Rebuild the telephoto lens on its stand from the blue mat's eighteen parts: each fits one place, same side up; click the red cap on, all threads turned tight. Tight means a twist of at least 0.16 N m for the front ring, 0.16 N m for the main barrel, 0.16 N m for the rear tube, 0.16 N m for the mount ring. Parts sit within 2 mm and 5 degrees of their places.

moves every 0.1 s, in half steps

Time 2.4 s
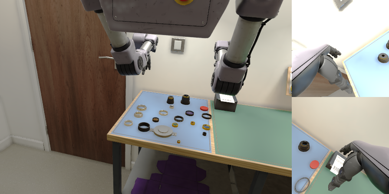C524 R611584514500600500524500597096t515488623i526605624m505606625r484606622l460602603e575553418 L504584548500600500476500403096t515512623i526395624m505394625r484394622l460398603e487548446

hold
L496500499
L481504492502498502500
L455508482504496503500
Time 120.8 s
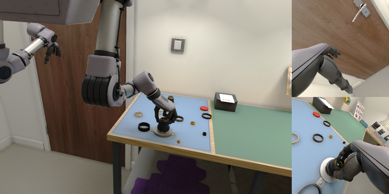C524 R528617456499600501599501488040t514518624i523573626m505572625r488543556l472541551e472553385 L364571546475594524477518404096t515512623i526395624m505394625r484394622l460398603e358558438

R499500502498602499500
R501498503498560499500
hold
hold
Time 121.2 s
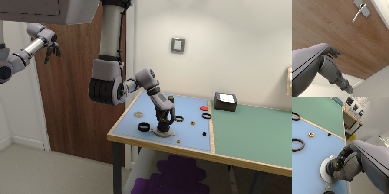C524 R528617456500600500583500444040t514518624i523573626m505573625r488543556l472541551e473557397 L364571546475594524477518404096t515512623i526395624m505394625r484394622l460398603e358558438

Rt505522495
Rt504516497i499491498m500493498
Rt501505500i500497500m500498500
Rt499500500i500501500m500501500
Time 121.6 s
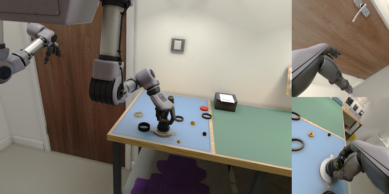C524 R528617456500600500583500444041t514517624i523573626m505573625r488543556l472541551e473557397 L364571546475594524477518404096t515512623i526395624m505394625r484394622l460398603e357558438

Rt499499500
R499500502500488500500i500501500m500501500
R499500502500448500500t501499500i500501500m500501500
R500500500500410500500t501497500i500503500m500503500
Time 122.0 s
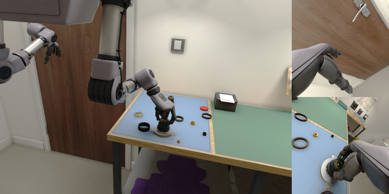C524 R528617457500600500591500459044t513516624i523575626m505575625r488543556l472541551e472556393 L364571546475594524477518404096t515512623i526395624m505394625r484394622l460398603e357558438

R498500499500394500500t501495500i501507500m500506500r500499503l500499503
R498500499500388500500t501497500r500499505l500499504
R498500499502386501500t501499500i500503500r500499505l500499504
R499500497502386501500m500501500r500499506l500499504
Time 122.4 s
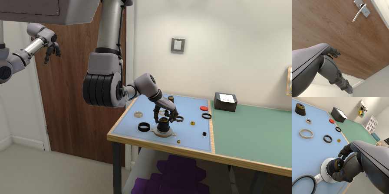C524 R528617457500600499592500540054t515512624i524581626m505581625r488542560l472539555e477547374 L364571546475594524477518404096t515512623i526395624m505394625r484394622l460398603e357558438

R499500497502388501500r500499505l500499504
R498498499501390503500r500499504l500499503
R498498499501394503500l500499502
R500498500502400501500
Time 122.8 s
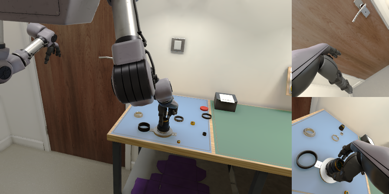C524 R528617457500600499532501595054t515512624i524581626m505581625r489540566l473538559e499537362 L364571546475594523477518404096t515512623i526395624m505394625r484394622l460398603e357558438

R501500498502402501500
R501500498501404503500
R499500497499404504500
R498498499499402504500
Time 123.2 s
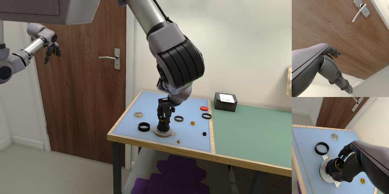C524 R528617456501600500460501592054t515512624i524581626m505581625r489540566l473538559e525526367 L364571546475594524477518404096t515512623i526395624m505394625r484394622l460398603e358558438

R500498500499396502500
R501498498499392502500
R498498499499388504500
R500498500497388503500
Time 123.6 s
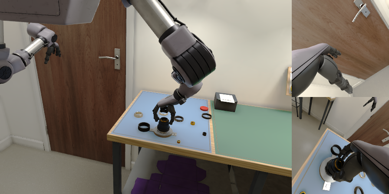C524 R528617456501600501406501535054t515512624i524581626m505581625r489540566l473538559e533531381 L364571546475594524477518404096t515512623i526395624m505394625r484394622l460398603e358558438

R500498500497398501500
R500498500497444501500
hold
hold
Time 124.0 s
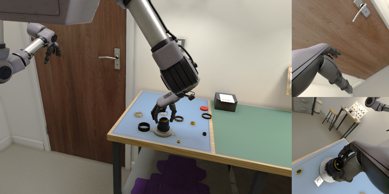C524 R528617456500600501401500489054t515512624i524581626m505581625r489540566l473538559e527541391 L364571546475594524477518404096t515512623i526395624m505394625r484394622l460398603e358558438

hold
Rt500503500i500498500m500498500
Rt500505500i500495500m500495500
Rt500505500m500495500
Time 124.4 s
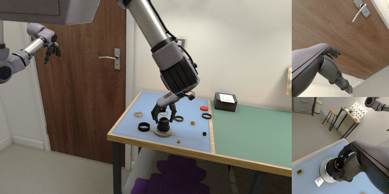C524 R528617456500600500401500489049t515514624i523579626m505579625r489540566l473538559e527541391 L364571546475594524477518404096t515512623i526395624m505394625r484394622l460398603e357558438

R500500500500502500500t500505500i499494500m500495500
Rt500499500i499494500m500495500
R498500499500502500500t500499500i499493500m500495500
Rt500501500i500498500m500499500
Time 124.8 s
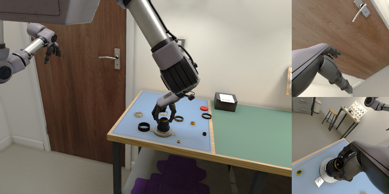C524 R527617456500600500400500490043t515515624i523573626m505573625r489540566l473538559e527541391 L364571546475594524477518404096t515512623i526395624m505394625r484394622l460398603e357558438

R503500499500502500500t501512499i500496499m500498499r500500499l500500499
Rt502520497i499493498m500495498r500500497l500500497
R500500500500510500500t502523495i499489497m500491497
R498500499500546500500i499488497m500490497r500500497
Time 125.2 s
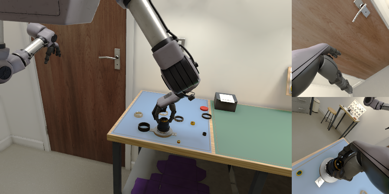C524 R528617456500600500400500494040t515518624i523573626m505573625r489540563l473538557e528540390 L364571546475594524477518404096t515512623i526395624m505394625r484394622l460398603e357558438

R497500501500584500500t502523495i499487497m500489497r500500497l500500498
R499500502500602500500l500500498
R499500502502608501500r500500497l500500498
R499500502503608499500t503523495l500501498
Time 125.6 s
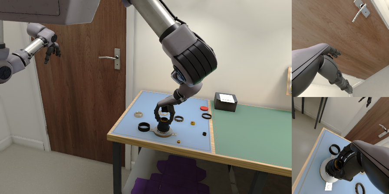C524 R528617456500600499421501562040t514518624i523573625m505573625r489540560l473538554e534527376 L364571546475594524477518404096t515512623i526395624m505394625r484394622l460398603e357558438

R499500502503604499500r500501497l500501498
R499500502502600501500
R499500502502596501500r500501498l500501498
R499500502501596498500
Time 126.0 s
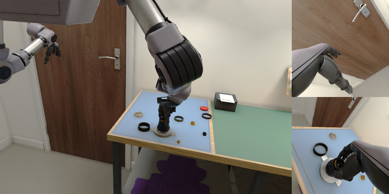C524 R528617456499600499485501599040t514518624i523573625m505573625r488541557l473539552e519529364 L364571546475594524477518404096t515512623i526395624m505394625r484394622l460398603e357558438

R499500502501598496500
R499500502501600496500t504523495r500501499l500501499
R499500502501606498500
R499500502499612497500
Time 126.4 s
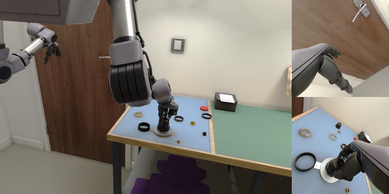C524 R528617456499600500558501581040t514518624i523573625m505573625r488542556l472540551e491540364 L364571546475594524477518404096t515512623i526395624m505394625r484394622l460398603e357558438

R499500502499612497500
R501500503501614498500
R501500503501614498500
R499500502498614499500
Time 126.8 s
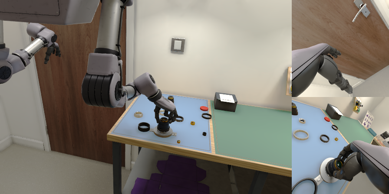C524 R528617456499600501600500510040t514518624i523572625m505573625r488542556l472540551e473550380 L364571546475594524477518404096t515512623i526395624m505394625r484394622l460398603e358558438

R501500503498612499500
R501500503498602499500
R499500502498562499500
R499500502498520499500
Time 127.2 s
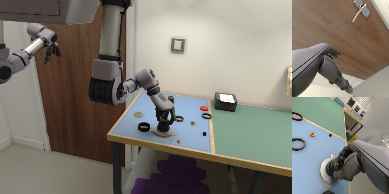C524 R528617456500600500583500445039t514518624i523572625m505573625r488542556l472540551e473557396 L364571546475594524477518404096t515512623i526395624m505394625r484394622l460398603e358558438

hold
hold
R501500503t503516497i499491498m500493498
Rt501505500i500497500m500498500
R501500503500498500500t500499500i500501500m500501500
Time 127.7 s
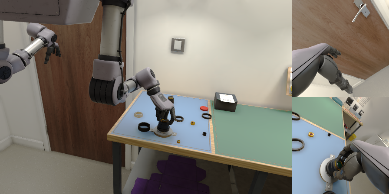C524 R528617456500600500583500444041t514517625i523573626m505573625r488542556l472540551e473557397 L364571546475594524477518404096t515512623i526395624m505394625r484394622l460398603e357558438

R501500503500490500500
R501500503500452500500t500499500i500501500m500501500
R499500502500412500500i500501500
R497500497500394500500t500497500i500503500m500503500
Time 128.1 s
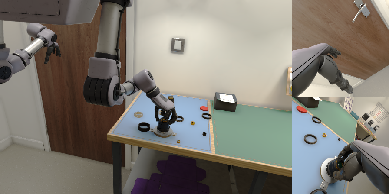C524 R528617456500600499599500486044t514516625i523575626m505575626r488542556l472540551e471554389 L364571546475594523477518404096t515512623i526395624m505394625r484394622l460398603e357558438

R498500499502390501500t501495500i501507500m500507500r500499503l500499503
R500500500502386501500t501496500m500506500r500499505l500499504
R499498497502384501500t501499500m500503500r500499505l500499504
R499498497502386501500i500501500r500499506l500499505
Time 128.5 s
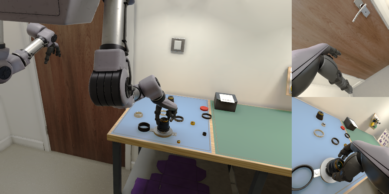C524 R528617456500600499575501566054t515512625i524581626m505581626r488541561l473539555e481545370 L364571546475594523477518404096t515512623i526395624m505394625r484394622l460398603e357558438

R498498499502388501500r500499505
R498498499502394501500r500499504l500499504
R500498500502398501500
R500500500501402503500
